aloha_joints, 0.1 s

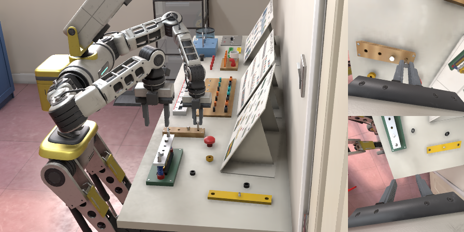R joints 119 65 -93 111 -70 107 -42, 369 -290 290, 0 0 -100, 100 2 0, 51. L joints 106 35 -124 106 -83 64 -24, 424 156 63, 0 0 -100, 100 2 0, 13. Torso joints 384. Base. Camera 709 -1606 986, -19 87 -45, 98 19 -5
[1.855, 0.618, -2.161, 1.845, -1.448, 1.112, -0.422, 0.12, 2.075, 1.136, -1.616, 1.942, -1.216, 1.874, -0.738, 0.46, 0.384, 0.000, 0.000, 0.000]

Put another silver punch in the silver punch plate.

[1.876, 0.613, -2.174, 1.848, -1.429, 1.108, -0.427, 0.00, 2.075, 1.136, -1.615, 1.941, -1.215, 1.875, -0.738, 0.46, 0.384, 0.000, 0.000, 0.000]
